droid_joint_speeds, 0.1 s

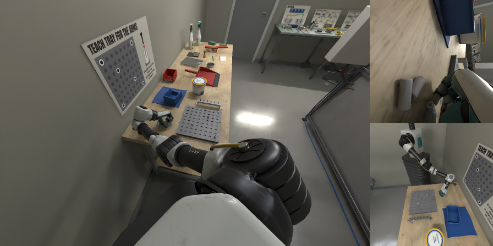R joints 41 -3 39 -50 -97 57, 494 -337 901, -56 -25 -79, 40 -92 0, 1, tips 17 35 106, 18 59 107, 7 43 67, -9 40 59, -21 39 54. Torso joints 444. Base. Head -43 50. Camera 49 -55 1542, 47 -43 -77, -68 -74 0

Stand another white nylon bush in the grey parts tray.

[-0.15, 0.03, 0.43, 0.00, -0.07, -0.13, 1.00, 0.000, 0.000, 0.000, 0.000, 0.000, 0.000, 0.000, 0.000, 0.000, 0.000, 0.000, 0.000, 0.000, 0.000, 0.000, 0.000, 0.000, 0.000, 0.00, 0.00, 0.00]
